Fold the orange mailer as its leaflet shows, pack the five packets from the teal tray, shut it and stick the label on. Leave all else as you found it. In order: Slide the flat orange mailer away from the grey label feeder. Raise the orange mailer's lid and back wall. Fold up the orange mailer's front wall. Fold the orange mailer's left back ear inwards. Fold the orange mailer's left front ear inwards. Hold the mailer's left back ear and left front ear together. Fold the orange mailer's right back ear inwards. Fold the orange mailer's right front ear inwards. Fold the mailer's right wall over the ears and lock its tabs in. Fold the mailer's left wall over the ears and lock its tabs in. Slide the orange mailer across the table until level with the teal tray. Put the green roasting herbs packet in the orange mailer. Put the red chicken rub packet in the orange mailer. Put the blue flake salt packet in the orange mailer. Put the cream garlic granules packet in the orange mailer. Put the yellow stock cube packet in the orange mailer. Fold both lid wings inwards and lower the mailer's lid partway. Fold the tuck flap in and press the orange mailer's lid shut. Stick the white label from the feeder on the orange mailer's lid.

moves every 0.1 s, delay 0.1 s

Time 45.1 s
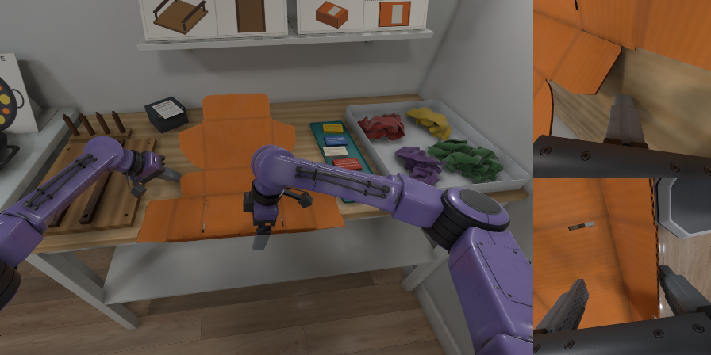C546 R494637338483598498509500400094e583585309 L433638387554576537418557503000e395586283 E493546

R500515501
R500513500
R500513500
R500512500
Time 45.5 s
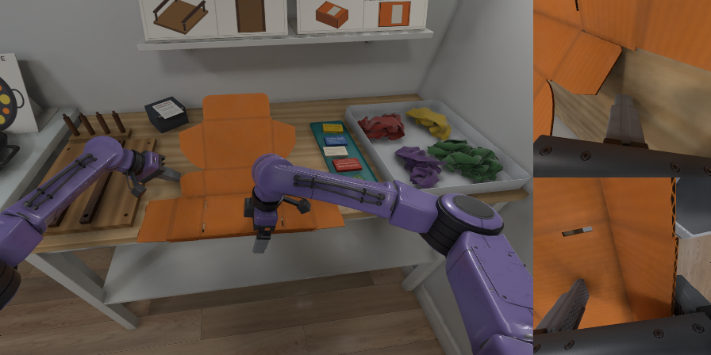C546 R494642339482598499508501400094e582588309 L433638387554575537418557503000e395586283 E493546

R501512500
hold
hold
hold
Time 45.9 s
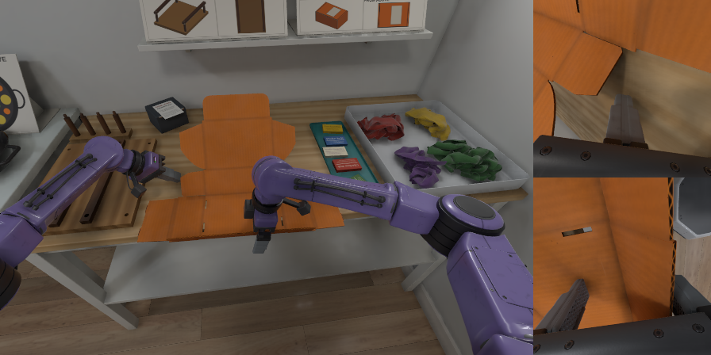C546 R494642339482598502508504400093e583588310 L433638387554575538418557503000e395586284 E493546

hold
hold
hold
L500503504
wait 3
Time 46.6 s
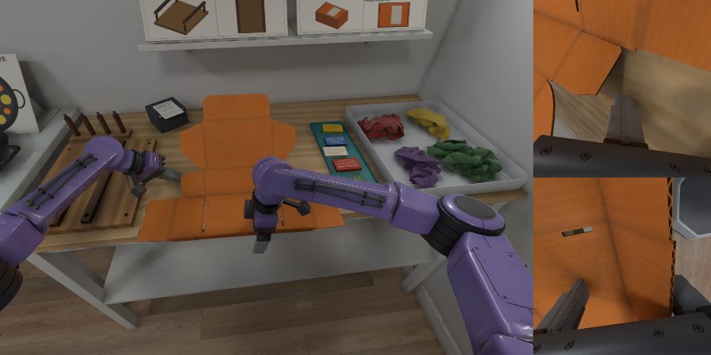C546 R494642340482598503508504400093e583588310 L433638388554575538418557504000e396586285 E493546

hold
R500511504 L513502501
R500512509495499500480 L525501497499500500500
R499512514 L527501477497501497500
R499512513495500500475 L519500456496502494500e466500471
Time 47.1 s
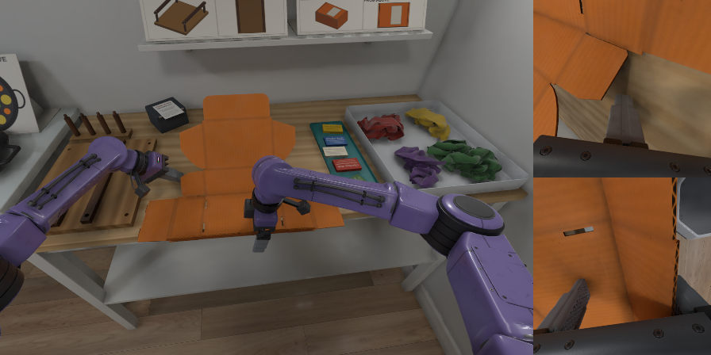C546 R494642342482598502509504400073e582588310 L438638387554576537418557503000e395586284 E493546

R499512511 L515492449494504492500e464498466
R499513503496500499500 L516483454494504491500e472497472
L526479468493505491500e487496487
L536481479493505491500
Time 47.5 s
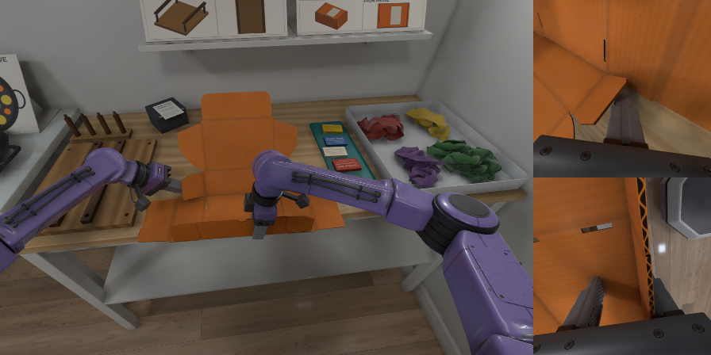C545 R494642345483598502509503400052e581588311 L442635373560573532422563503000e386585276 E493546

L542488490494504493500
L543496499
L539504508
L534510515
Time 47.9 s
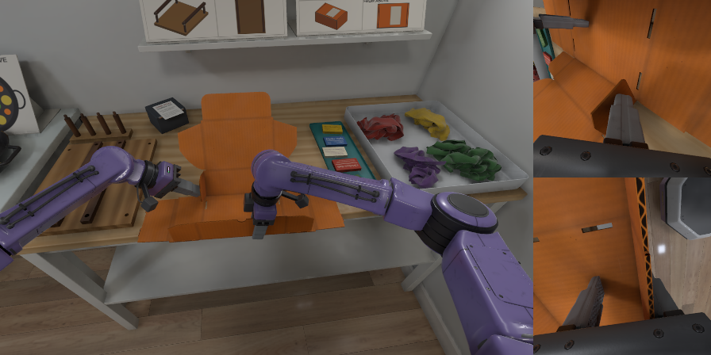C545 R494642344483599501509503400051e580588311 L455630366567570525428569502000e386584276 E493546

L527514519e523509520
L522517521
L514515518
L506510512
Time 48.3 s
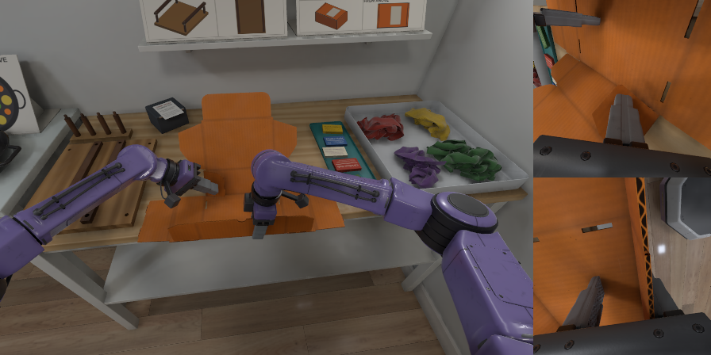C545 R494642344483599501509503400051e580588311 L465633371568570525428569502000e393586283 E493546

L491498497
L476487484
L458486480
L448491482500500501500e469494471
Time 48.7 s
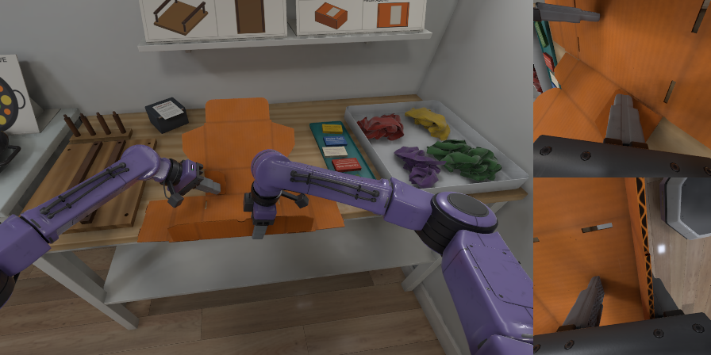C545 R494642344483599501509503400051e580588311 L464633371567569525428569502000e392586282 E493546

L447500476500502504500e469495466
L451506466501505509500e469494462
L456509457501506512500
L460510452501507514500
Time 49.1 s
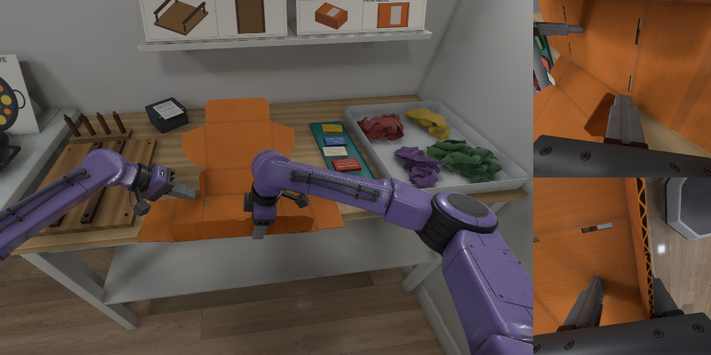C545 R494642344483599501509503400051e580588311 L448631362565572525425566504000e381584271 E493546

L469510448501508516500
L481510445502509518500
L494509443502509519500e484491464
L504509443502510519500
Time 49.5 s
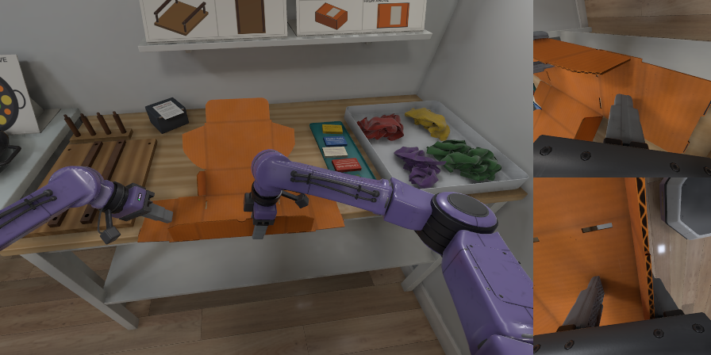C545 R494642344483599501509503400051e580588311 L437633344553582522415552512000e372579257 E493546

L510508449502511519500
L514507459503512517500
L519507482504515514500
L522506507505517509500
